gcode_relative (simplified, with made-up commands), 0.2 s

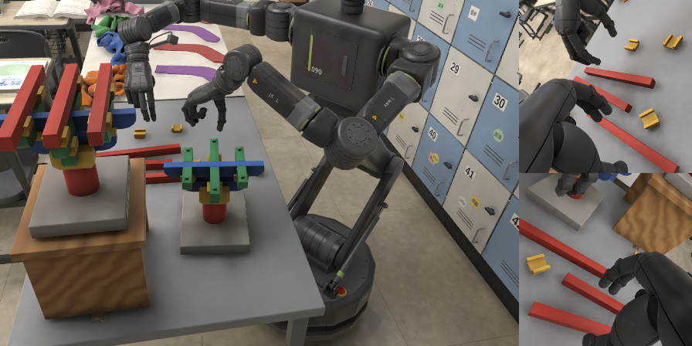R 456 -343 944, -6 7 -100, 67 74 1, 57, tips 15 11 125, 24 83 126, 6 83 126, -10 40 66, -22 40 59. L 431 -142 978, -1 0 -100, -32 95 1, 58, tips 14 -10 124, 24 -83 125, 6 -83 126, -10 -40 66, -21 -39 60. Base. Camera 1124 593 1571, -63 -50 -60, -65 76 5

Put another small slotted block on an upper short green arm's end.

T1 G91 G1 X-8.8 Y-43.5 Z-14.8 A1.3 B1.7 C0.1 S57.4
T2 G91 G1 X-3.6 Y-37.2 Z-26.7 A0.4 B-0.2 C-1.6 S57.3
